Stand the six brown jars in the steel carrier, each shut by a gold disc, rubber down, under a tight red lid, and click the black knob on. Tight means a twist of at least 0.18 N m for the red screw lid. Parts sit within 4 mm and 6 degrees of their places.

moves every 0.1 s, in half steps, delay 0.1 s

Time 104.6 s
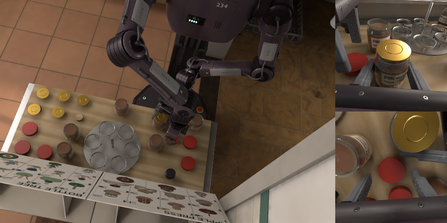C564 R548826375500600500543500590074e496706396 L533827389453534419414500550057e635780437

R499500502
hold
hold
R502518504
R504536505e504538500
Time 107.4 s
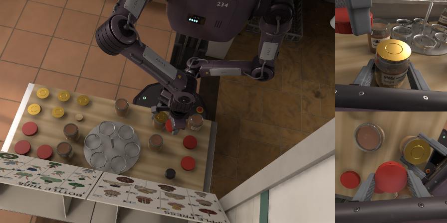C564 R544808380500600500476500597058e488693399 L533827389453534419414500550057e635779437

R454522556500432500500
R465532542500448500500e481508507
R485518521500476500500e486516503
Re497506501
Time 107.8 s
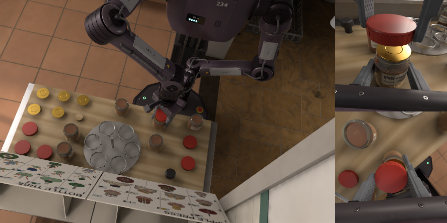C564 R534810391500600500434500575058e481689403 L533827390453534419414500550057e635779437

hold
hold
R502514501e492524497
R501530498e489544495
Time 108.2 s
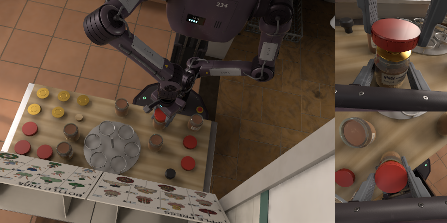C564 R534810391500600500432500573058e481690403 L533827389453534419414500550057e635779437

R500532500500502500500e493542496
R502526501500510500500e495538497
R502514501500550500500e478550505
R502506501500592500500
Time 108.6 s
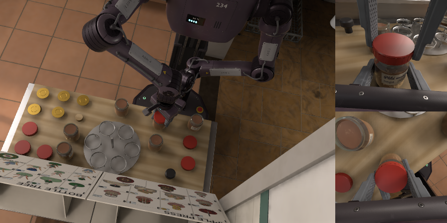C564 R534816391500600500434500575058e479698402 L533827389453534419414500550057e635780437

R502506501500610500500
R502506501500614500500
R502506501500614500500
R502506501500614500500
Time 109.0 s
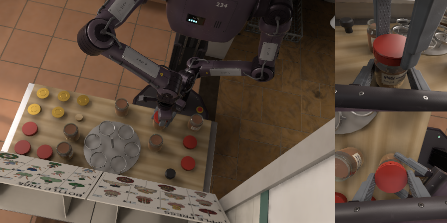C564 R534816391500600500504500600058e473707404 L533827389453534419414500550057e635780436

R502506501500614500500
R502506501500614500500
R502506501500614500500e497520505
R502506501500614500500
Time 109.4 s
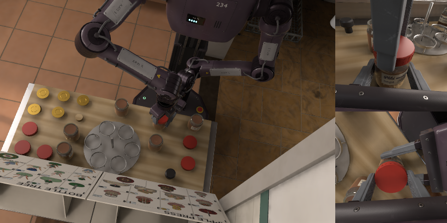C564 R534816391500600500578500563058e470714406 L533827389453534419414500550057e635780436

R502506501500614500500e496524507
R502506501500614500500
R502506501500614500500
R502506501500614500500e499524506
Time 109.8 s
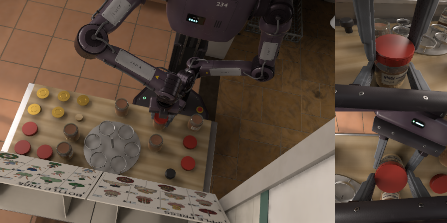C564 R534817391500600500598500483058e469718408 L533827389453534419414500550057e635779437

R502506501500614500500
R502506501500616500500e503504499
R502506501500616500500
R502508501500614500500e502508501
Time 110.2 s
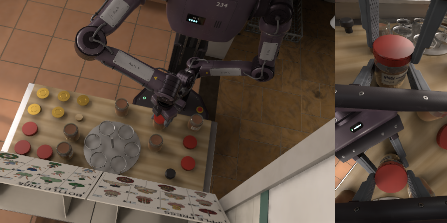C564 R534817391500600500551500414058e468721409 L533827389453534419414500550057e635779437

R502508501500614500500e504502498
R502508501500614500500e505498496
R502508501500614500500e503506499
R502508501500614500500e504500498
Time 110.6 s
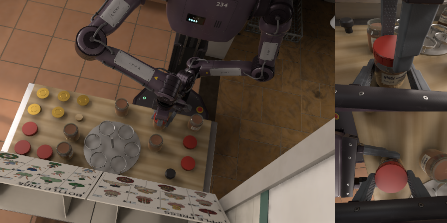C564 R534817391500600500469500405058e468721409 L533827389453534419414500550057e635779437

R502508501500614500500e502508501
R502508501500608500500e500516504
R502506501500568500500
hold
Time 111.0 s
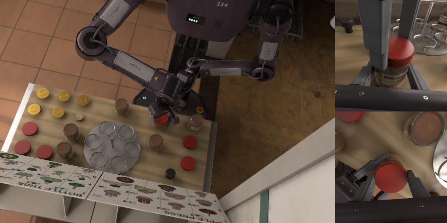C564 R534817391500600500409500459058e468722409 L533827389453534419414500550057e635779437

hold
hold
R502506501500502500515
R502506501500502500510
hold
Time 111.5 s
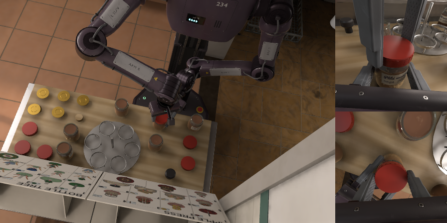C564 R534817391500600500405500469058e468723410 L533827389453534419414500550057e635779437

hold
hold
hold
R501498503498474499500
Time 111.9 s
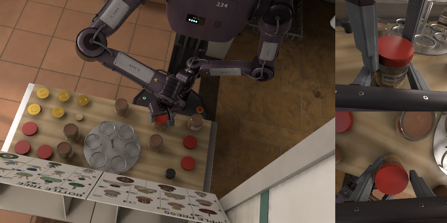C564 R534818391500600500405500470068e468724410 L533827389453534419414500550057e635779437

R501498503498428499500
R502498501500398500500
R503498502500388500500e510474487
R502498501500386500500
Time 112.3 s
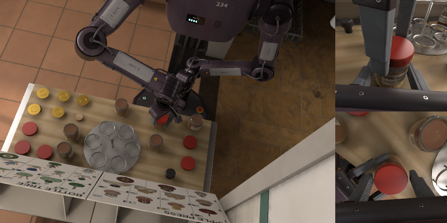C564 R534818391500600500428500431068e468721409 L533827389453534419414500550057e635779437

R501498503500388500500
R501498503500388500500e512470489
R501498503500386500500
R502498501500386500500
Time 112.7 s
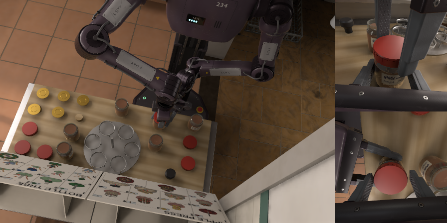C564 R534818391500600500505500400068e470715407 L533827389453534419414500550057e635779437

R502498501498388499500
R501498503498388499500e512468491
R501498503500386500500
R502498501500386500500
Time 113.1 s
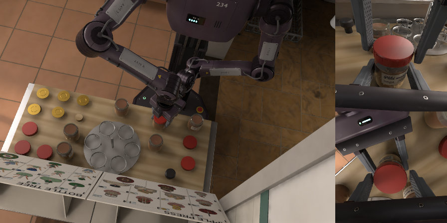C564 R534818391501600500579500439068e473709405 L533827389453534419414500550057e635779437

R502498501500388500500
R501498503500388500500
R501498503500388500500e507486497
R502498501498388499500e500502500
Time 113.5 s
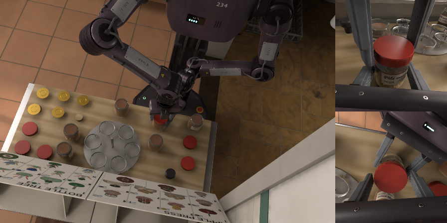C564 R534818391500600501598500520068e476703403 L533827389453534419414500550057e635779437

R501498503500386500500e497502501
R501498503500388500500e497502501
R501498503500388500500
R502498501500386500500e497500501
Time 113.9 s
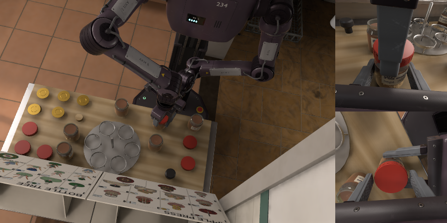C564 R534817391500600500549500587068e476703403 L533827389453534419414500550057e635779437

R502498501500386500500e500506500
R501498503500388500500e500500500
R501498503500386500500
R501498503500412500500
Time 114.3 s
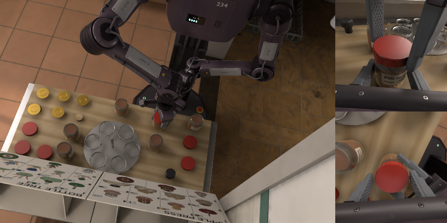C564 R534817391500600500466500594068e477702403 L533827389453534419414500550057e635779437

R502498501500458500500
hold
hold
R500498500500502500477
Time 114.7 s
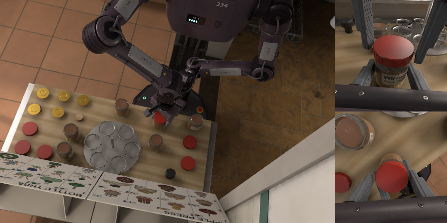C564 R534817391500600500432500573068e479700402 L533827389453534419414500550057e635779437

hold
hold
hold
hold
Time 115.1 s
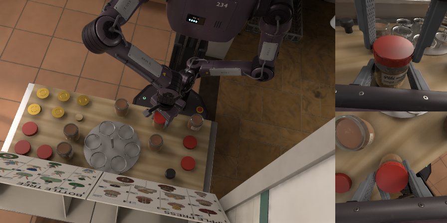C564 R534817391500600501432499573059e478700402 L533827389453534419414500550057e635779437

hold
R502500501498508499500
R502500501498548499500
R502500501500590500500
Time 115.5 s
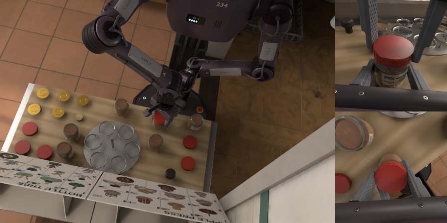C564 R534817391500600501434499575058e478700402 L533827389453534419414500550057e635779437

R502500501500608500500
R502500501498614499500
R502500501498614499500
R502500501500614500500
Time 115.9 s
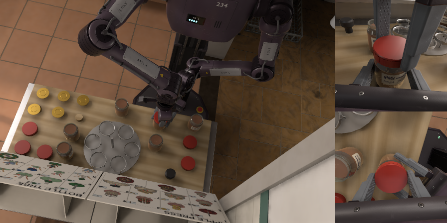C564 R534817391500600501503499600058e474706404 L533827389453534419414500550057e635779437

R502500501499614502500
R503500502499612502500e494526506
R502500501500612500500
R502500501500614500500
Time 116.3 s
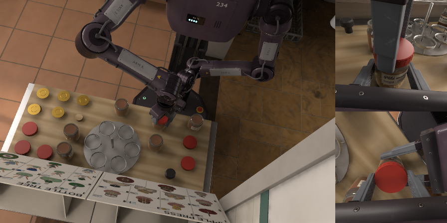C564 R534817391500600500578500563058e471713406 L533827389453534419414500550057e635779437

R502500501500614500500
R502500501500612500500
R502500501500612500500e497524508
R502500501500612500500
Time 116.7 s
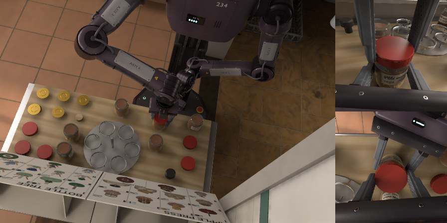C564 R534817391501600500598500482058e468719409 L533827389453535419414500550057e635779437

R502500501500614500500e504508500
R502500501500614500500e505496496
R502500501500612500500e507500497
R502500501500612500500e504500498
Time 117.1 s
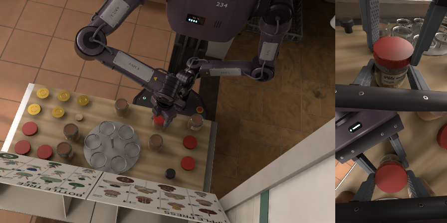C564 R534818391500600500550500414058e468721409 L533827389453534419414500550057e635779437

R502500501500614500500
R502500501500612500500e504500498
R502500501500612500500e501498498
R502500501500614500500e502494497
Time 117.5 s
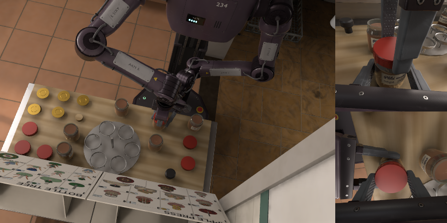C564 R534818391500600499468499405058e468722409 L533827389453534419414500550057e635779436

R502500501500614500500e501498498
R503500499500610500500
R501502503500570500500
R502502504501528498500
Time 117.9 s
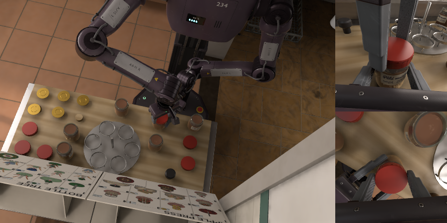C564 R534818391499600500409499458059e468722409 L532827390451534420415500552057e636779436

hold
hold
L503498499500494500522
hold
hold
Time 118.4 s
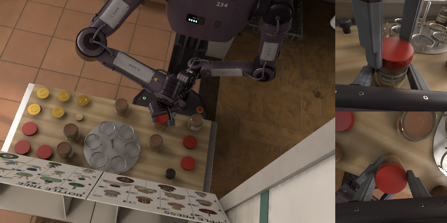C564 R534818391500600500405500468058e468723410 L532827390451535420415500552057e636779436

hold
hold
hold
R501496503e499490497 L504498505
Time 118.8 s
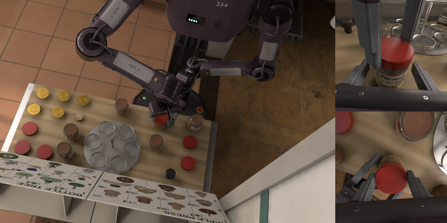C564 R534818391500600500405500470058e468723410 L533827389453534419414500551079e635779436

R501476503e501464491 L514488523
R496452500500498500500e495448492 L525474539
R468448487499490502500 L528464534499498502500
R436458470499482502500 L523460512499496502500
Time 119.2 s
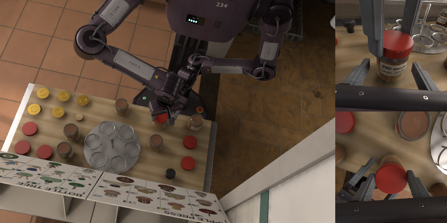C564 R533813390500600500405500470058e468717409 L535824393453535419414500550079e637779438

R420472450500480500500 L509460475500492500500
R420484436500480500500 L493464444500490500500
R424490429500478500500 L486470432500492500500
R429492425500478500500 L490476437500494500500
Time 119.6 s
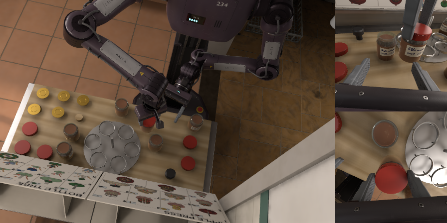C564 R518807380500600500410500456058e459711414 L537816389457534417411500546079e639778437

R436494425499480502500e502486497 L499484464500496500500
R439496424497480501500e512486489 Le495498490
R443496422497478501500e521488482 L505496503
R446500420499478502500
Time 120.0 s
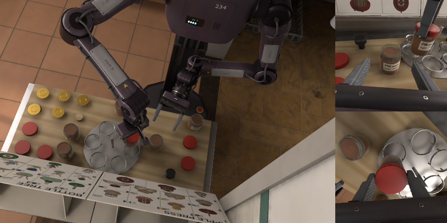C564 R503806363500600500418500443058e459708415 L536813380460535415410500543079e637779433

R457506421499480502500 L501502503
R471504425499484502500
R486502454499490502500
hold
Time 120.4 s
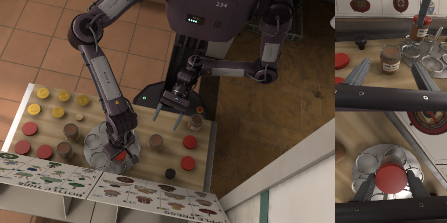C564 R493808345500600500428500431058e467708408 L536813380460535415410500543079e637778433

hold
hold
hold
R502498501
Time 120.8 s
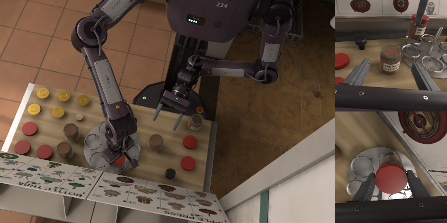C564 R492808343499600500429499430058e468708407 L536812381460535415410500543079e637778433

L503500499
L503500499
L502500501
hold
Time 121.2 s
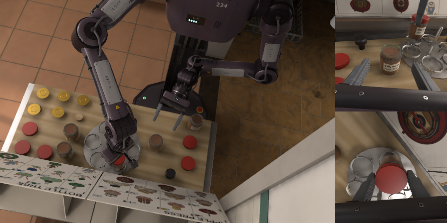C564 R492808343500600500429500430058e469708407 L536813380460535415410500543079e637778433

hold
hold
R505506503 L492516483
R508514503 L483534463
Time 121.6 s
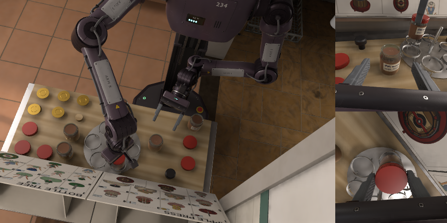C564 R492808343500600500429499430058e468708407 L536813380460535415410500543079e637778433

R506516501 L478540456
R502516501 L479540459
R501520503 L481534462
R502522504 L486528470500500500500
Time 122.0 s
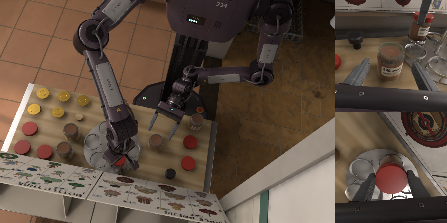C564 R493812343500600500429500430058e470711407 L531821371460534415410500543079e631778431

R502518504 L489520477
R502514504500500500500 L494512482
R503506502 L498504492
hold
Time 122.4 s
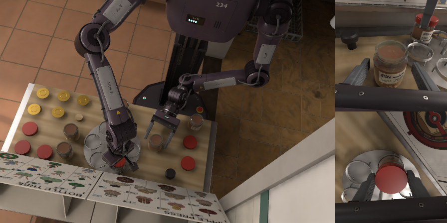C564 R493816343500600500429500430058e471713406 L528826365460534415410500543079e627778429

hold
hold
R502504504500500500515 L502498501500500500465
hold
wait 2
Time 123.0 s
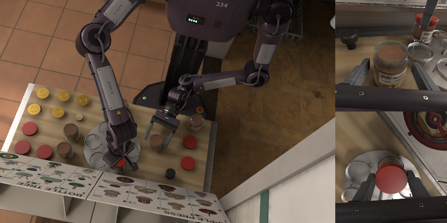C564 R493816343500600500429500430058e471713406 L528826365460535415410500543079e627778429

hold
L502500501
hold
hold
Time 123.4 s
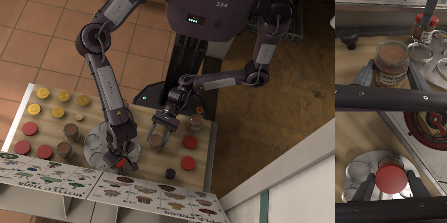C564 R493817343500600500429500430067e471714406 L528826365460535415410500543057e627778429

hold
hold
R501480503
R501454503
R485440517500502500500
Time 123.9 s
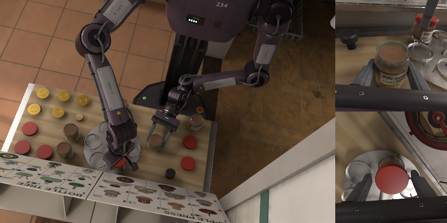C564 R493816343500600500429500430073e470713406 L528826365460535415410500543057e627778429

R456444541500508500500e447462536
R433458559500512500500
R425478568501512498500
R422494569501510498500
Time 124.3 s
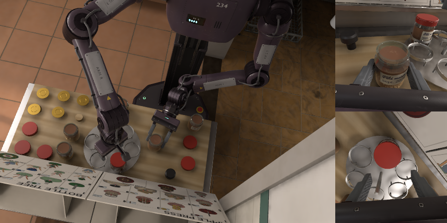C564 R484805351500600499425499434073e459706414 L528826365460535415410500543057e627779429

R422504569500510500500
R423510570502512501500
R425516568502512501500e462500561
R423520567500512500500
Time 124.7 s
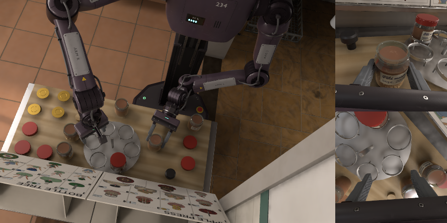C564 R466805365500600500420500440073e446706430 L528826365460535415410500543057e627779429

R424524566500512500500
R425528568500512500500
R426532567500512500500
R427534565500512500500
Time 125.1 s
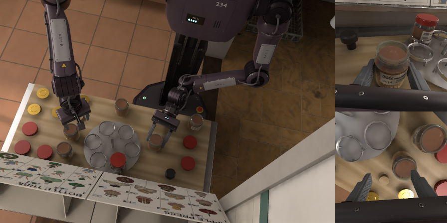C564 R449811380500600500415500448073e439707445 L528826365460535415410500543057e627778429

R428538563500510500500
R434542560500510500500
R444544552499510502500
R462532535501508503500
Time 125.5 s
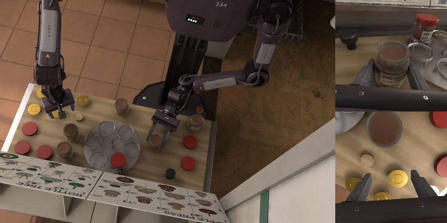C564 R433820393501600500411501455073e436710456 L528826365460535415410500543057e627778429

R485514517
R501500503
hold
hold
